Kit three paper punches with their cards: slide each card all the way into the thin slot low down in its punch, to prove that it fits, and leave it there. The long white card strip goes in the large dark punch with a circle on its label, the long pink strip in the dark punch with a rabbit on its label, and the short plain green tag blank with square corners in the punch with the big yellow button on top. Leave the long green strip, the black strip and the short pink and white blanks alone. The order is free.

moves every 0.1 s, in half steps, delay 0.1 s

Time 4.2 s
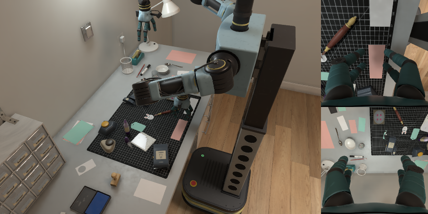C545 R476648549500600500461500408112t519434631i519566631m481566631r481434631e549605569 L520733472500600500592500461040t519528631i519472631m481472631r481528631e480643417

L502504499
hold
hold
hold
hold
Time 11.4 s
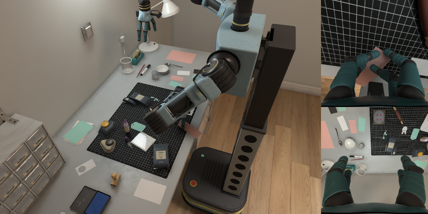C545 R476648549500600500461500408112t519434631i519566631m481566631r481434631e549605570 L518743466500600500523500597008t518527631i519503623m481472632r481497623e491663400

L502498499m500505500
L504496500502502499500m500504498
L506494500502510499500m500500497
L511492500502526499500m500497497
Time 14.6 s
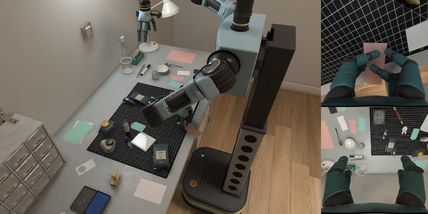C545 R476648549500600500461500408112t519434631i519566631m481566631r481434631e549605570 L523744467500600500573500568011t519530631i519503623m481473631r481497623e489660406

L501502497500474500500
L501504497500466500500
L500504496501462502500t501497498m500501498
L499506496499460503500t502494496m500501497
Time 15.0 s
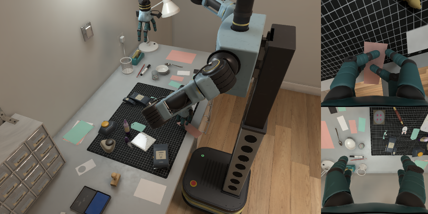C545 R476648549500600500461500408112t519434631i519566631m481566631r481434631e549605569 L524743467500600500564500576012t518531633i519503623m481469633r481497623e490661404

L498504494498460501500t502492494m500501497
L500502494500462500500t501497498m500503497
L500502496500462500500t500502502m500504499
L502498499500506500500t499504503m500502501
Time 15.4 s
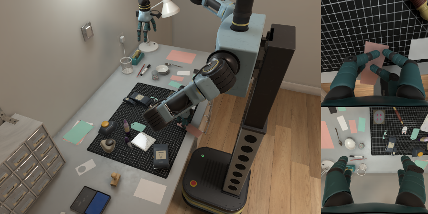C545 R476648549500600500461500408112t519434631i519566631m481566631r481434631e549605570 L523744467500600499547501588005t520524628i519503623m481471629r481497623e491663403

L503498501m500500502
Lt498506503
Lt498508503
Lt498509503
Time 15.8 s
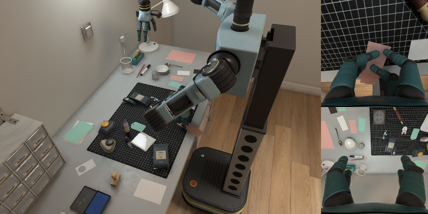C545 R476648549500600500461500408112t519434631i519566631m481566631r481434631e549605569 L523743467500600500551500586008t518527631i519503623m481472631r481497623e491663403

Lt499509502
L504504499500496500500t500507500
L503504497498486501500t501505499
L503504497498474501500t502501497
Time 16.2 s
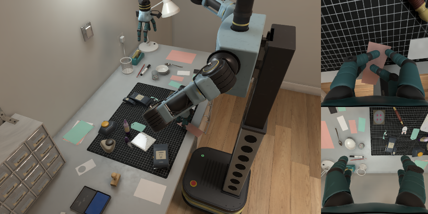C545 R476648549500600500461500408112t519434631i519566631m481566631r481434631e549605570 L523743467500600500551500586012t517531633i519503623m481472631r481497623e491662403

L500502496498466501500t502496497
L500502496500462500500t502491496
L500500496500462500500t501491498
L500502496500466500500t500497501
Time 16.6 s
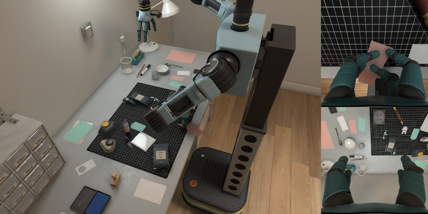C545 R476648549500600500461500408112t519434631i519566631m481566631r481434631e549605570 L523744467500600500535501594008t520528629i519503623m481472631r481497623e492664401

Lt499501503
L501502497t499503503
Lm500499501
Lt498504502
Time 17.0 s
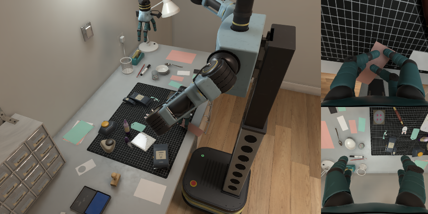C545 R476648549500600500461500408112t519434631i519566631m481566631r481434631e549605570 L523743466500600499524501597007t519526630i519503623m481472631r481497623e493665400

Lt498506501
Lt498508501m500501500
Lt498508501
L504498499500500500500t500504501
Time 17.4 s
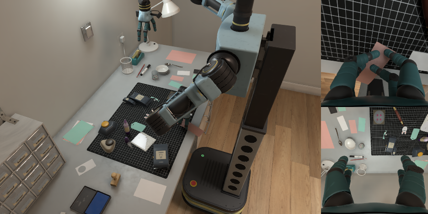C545 R476648549500600500461500408112t519434631i519566631m481566631r481434631e549605570 L523743466500600500523500597010t517530631i519503623m481471632r481497623e493665400

L509492494t501498500m500499500
L521488488499502498500t501498499i500498500m500497500r500502500
L544486474499508498500t501503499i500486503m500493500r500514503
L566488461499514498500t500516499i500463507m500482499r500537507
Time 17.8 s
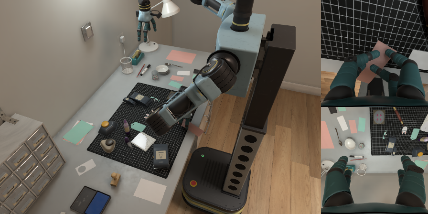C545 R476648549500600500461500408112t519434631i519566631m481566631r481434631e549605569 L524743466500600500523500597011t518530632i519503623m481471632r481497623e493665400

L585494447500518500500t500524500i500454508m500476500r500546508
L595496441500520500500t500516500i500461505m500483500r500539505
L597498440500522500500t500506499i500475501m500493499r500525501
L587498449499520498500t500499499
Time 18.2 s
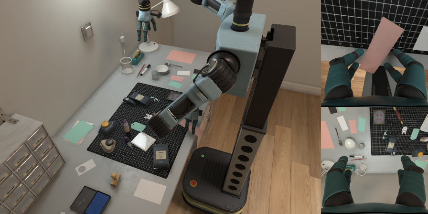C545 R476648549500600500461500408112t519434631i519566631m481566631r481434631e549605570 L537741458500600500532500595075t518551631i519459632m481450632r481541632e496667396

L565500462t500499500
L540500476i500497500r500503500
L523500487
hold
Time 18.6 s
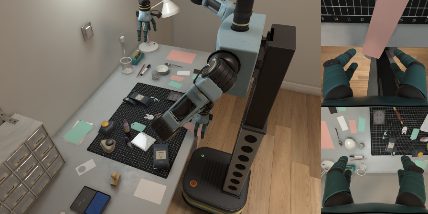C545 R476648549500600500461500408112t519434631i519566631m481566631r481434631e549605569 L546741452501600500539500592082t518550631i519452631m481451631r481548631e498669396

hold
hold
hold
L502510499501500502500
L502522499
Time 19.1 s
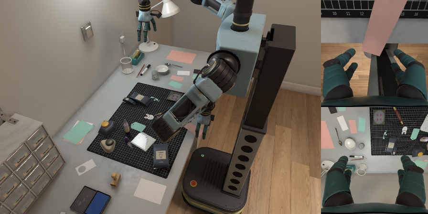C545 R476648549500600500461500408112t519434631i519566631m481566631r481434631e549605569 L547741452501600500539500592083t518550631i519451631m481451631r481550631e498669396

L503530501
L504530505501500502500
L506522509
L508512514
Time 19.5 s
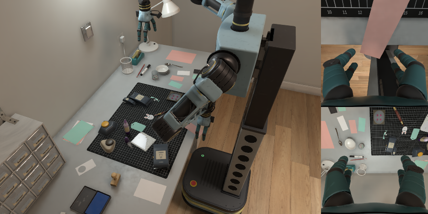C545 R476648549500600500461500408112t519434631i519566631m481566631r481434631e549605569 L547745452500600500539500592083t518550631i519451631m481451631r481550631e500671397

L510506520
L513502523
L516500524
L518498525
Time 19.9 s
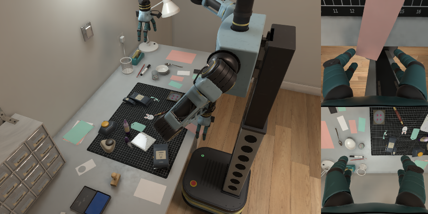C545 R476648549500600500461500408112t519434631i519566631m481566631r481434631e549605569 L549747455500600500539500592083t518550631i519451631m481451631r481550631e501673400

L518500525
L518500523
L514500520
L510500513
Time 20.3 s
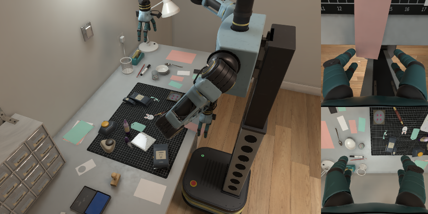C545 R476648549500600500461500408112t519434631i519566631m481566631r481434631e549605569 L551747459500600500539500592083t518550631i519451631m481451631r481550631e502674403

L506500509
L503498503
L500496496
L499496492
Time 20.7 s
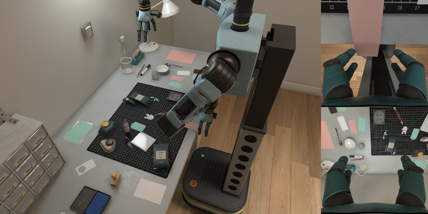C545 R476648549500600500461500408112t519434631i519566631m481566631r481434631e549605569 L552747461500600500539500592083t518550631i519451631m481451631r481550631e503675405

L498496490
hold
hold
hold
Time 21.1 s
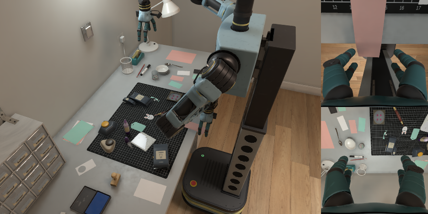C545 R476648549500600500461500408112t519434631i519566631m481566631r481434631e549605569 L552746459500600500539500592083t518550631i519451631m481451631r481550631e502675404

hold
L496480500
L487460499500498500500
L468440500500492500500
L447432497500482500500
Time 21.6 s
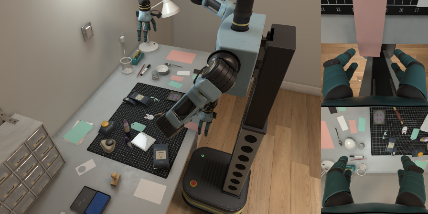C545 R476648549500600500461500408112t519434631i519566631m481566631r481434631e549605569 L551744459500600500539500592083t518550631i519451631m481451631r481550631e502674404

L426440492498460501500
L412450485499440503500
L403462478499422503500
L399470473499414503500
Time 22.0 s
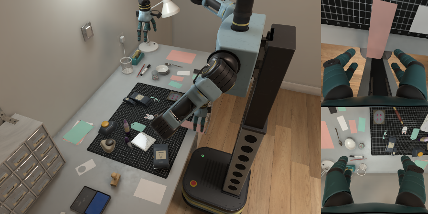C545 R476648549500600500461500408112t519434631i519566631m481566631r481434631e549605569 L540734458500600500519500598083t518550631i519451631m481451631r481550631e497668395

L398474471497410503500
L400476469497410503500
L403480461497410503500
L406484451498410505500e503456430
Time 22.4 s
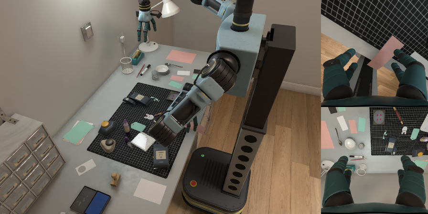C545 R476648549500600500461500408112t519434631i519566631m481566631r481434631e549605570 L526730455499600499478501597083t518550631i519451631m481451631r481550631e496664386

L412490436498410505500
L416496423497410503500
L420498416499410503500
L423500412499410503500
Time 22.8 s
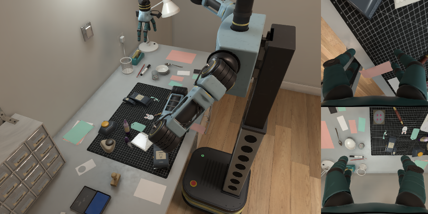C545 R476648549500600500461500408112t519434631i519566631m481566631r481434631e549605570 L512728446499600497435502576083t518550631i519451631m481451631r481550631e498657375

L422500410497410503500
L424502411497410503500
L426502415497410503500
L433500421497414503500
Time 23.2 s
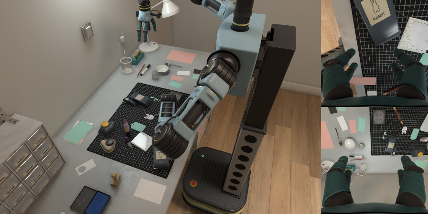C545 R476648549500600500461500408112t519434631i519566631m481566631r481434631e549605570 L500728433500600496407502537083t518550631i519451631m481451631r481550631e502648363

L449500441497436503500
L468498461
L484498481
hold
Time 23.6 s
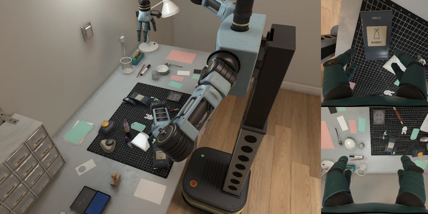C545 R476648549500600500461500408112t519434631i519566631m481566631r481434631e549605570 L491729422501600495400501500083t518550631i519451631m481451631r481550631e505642357

hold
L501500497
hold
L502500499
hold
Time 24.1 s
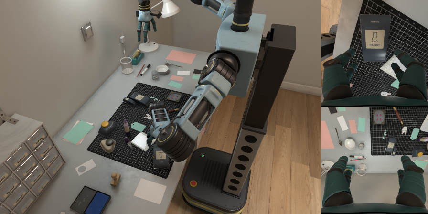C545 R476648549500600500461500408112t519434631i519566631m481566631r481434631e549605570 L490729421500600494400500498083t518550631i519451631m481451631r481550631e505641357

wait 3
L503498501
hold
hold
L503516501
L502534499503500501500
L502546499
L502546499
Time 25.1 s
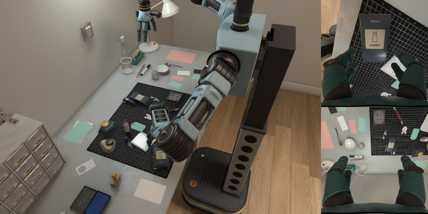C545 R476648549500600500461500408112t519434631i519566631m481566631r481434631e549605570 L490731421500600495400500498083t518550631i519451631m481451631r481550631e505643357

L503544501
L502538499
L504528499
hold
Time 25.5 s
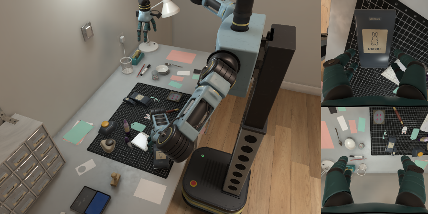C545 R476648549500600500461500408112t519434631i519566631m481566631r481434631e549605570 L490738421500600495400500498083t518550631i519451631m481451631r481550631e505646359

L502506499
hold
hold
hold
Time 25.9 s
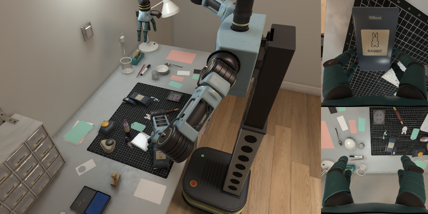C545 R476648549500600500461500408112t519434631i519566631m481566631r481434631e549605570 L490740421500600495400500498083t518550631i519451631m481451631r481550631e505646359

Lt500488500i500511500m500513500r500489500
hold
Lt500488500i500511500r500489500
Lt501500500i500500499m500502500r500500499
Lt500489499i500516499m500518499r500484499
Lt500478497i500532494m500534494r500468494
Lt500470493i500544488m500545487r500457488
Lt500471494
L505488502
L508468503500502500500r500459489
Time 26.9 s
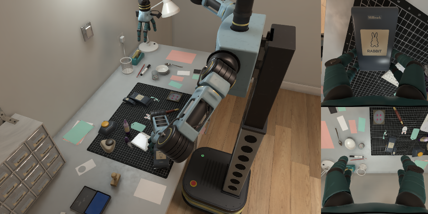C545 R476648549500600500461500408112t519434631i519566631m481566631r481434631e549605570 L490740421500600496400500498066t518541631i519459631m481459631r481541631e505646359

L517450511500512500500
L526440518498528501500
L536446527498540501500
L540458531498548501500
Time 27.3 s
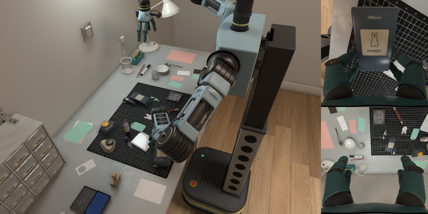C545 R476648549500600500461500408112t519434631i519566631m481566631r481434631e549605570 L492734422500600496400500503066t518541631i519458631m481459631r481541631e505644358

L542474537500552500500e485510517
L543486539500554500500
L543494539500554500500
L543498539500552500500
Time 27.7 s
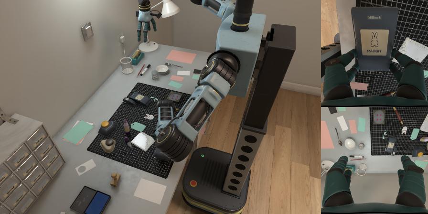C545 R476648549500600500461500408112t519434631i519566631m481566631r481434631e549605569 L498729428498600496405500533066t518541631i519458631m481459631r481541631e503646360

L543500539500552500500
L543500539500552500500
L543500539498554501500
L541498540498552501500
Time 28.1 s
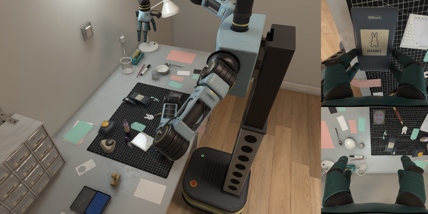C545 R476648549500600500461500408112t519434631i519566631m481566631r481434631e549605569 L504730434497600497418500557066t518541631i519458631m481459631r481541631e502651364

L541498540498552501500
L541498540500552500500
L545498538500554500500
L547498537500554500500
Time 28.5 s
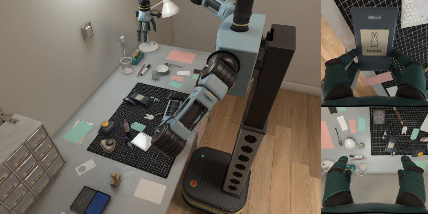C545 R476648549500600500461500408112t519434631i519566631m481566631r481434631e549605569 L510730440496600497435500576066t518541631i519458631m481459631r481541631e500654369

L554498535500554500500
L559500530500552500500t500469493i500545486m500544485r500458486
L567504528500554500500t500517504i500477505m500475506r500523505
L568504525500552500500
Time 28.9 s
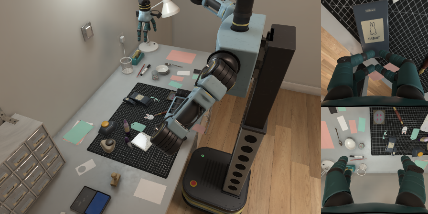C545 R476648549500600500461500408112t519434631i519566631m481566631r481434631e549605569 L517730445495600498459500591001t518514625i519497622m481495622r481507623e499659375

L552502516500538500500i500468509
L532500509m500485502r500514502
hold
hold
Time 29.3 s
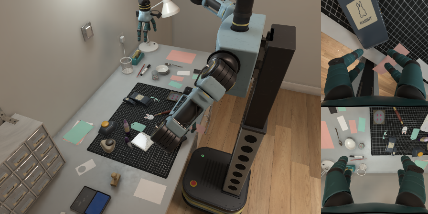C545 R476648549500600500461500408112t519434631i519566631m481566631r481434631e549605569 L526730448495600499481500598054t518536631i519466631m481466631r481534631e499663380

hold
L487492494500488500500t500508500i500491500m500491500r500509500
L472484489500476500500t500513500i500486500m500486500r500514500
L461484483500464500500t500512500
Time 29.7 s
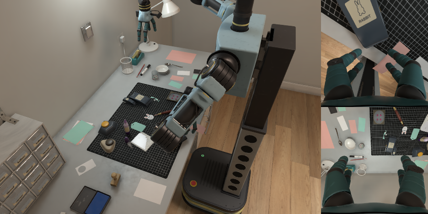C545 R476648549500600500461500408112t519434631i519566631m481566631r481434631e549605569 L525730448495600499479500598063t518540631i519461631m481461631r481539631e499662379

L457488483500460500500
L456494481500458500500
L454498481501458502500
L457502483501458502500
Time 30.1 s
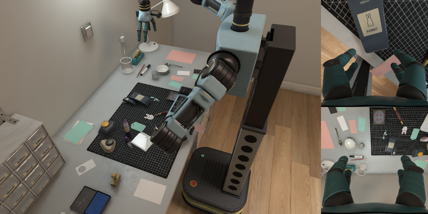C545 R476648549500600500461500408112t519434631i519566631m481566631r481434631e549605569 L519728446496600498462500592082t518549631i519451631m481451631r481549631e499660375

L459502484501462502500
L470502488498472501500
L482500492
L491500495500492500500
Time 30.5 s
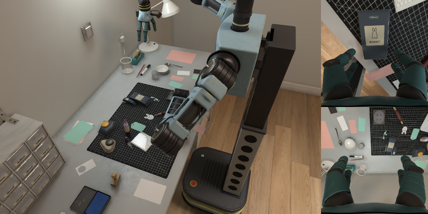C545 R476648549500600500461500408112t519434631i519566631m481566631r481434631e549605569 L512729443496600497443500582082t518549631i519451631m481451631r481549631e500657372

hold
hold
hold
hold
